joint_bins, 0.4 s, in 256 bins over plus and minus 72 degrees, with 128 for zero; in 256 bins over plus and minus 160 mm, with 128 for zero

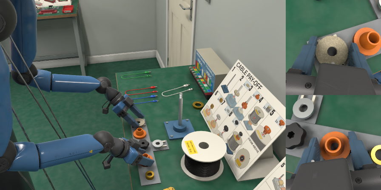R joints -25 -20 95 -5 -30 7, 419 -69 826, 66 26 -70, 36 -93 0, 52. L joints 6 -21 97 37 -42 -54, 421 162 829, 62 -34 -71, -47 -88 0, 56. Torso joints 788. Base. Camera 325 -858 1630, 10 83 -54, 99 -14 -4

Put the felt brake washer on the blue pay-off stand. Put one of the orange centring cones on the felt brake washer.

128 128 128 128 128 128 115 127 127 134 125 125 132 127 128 128 128 128
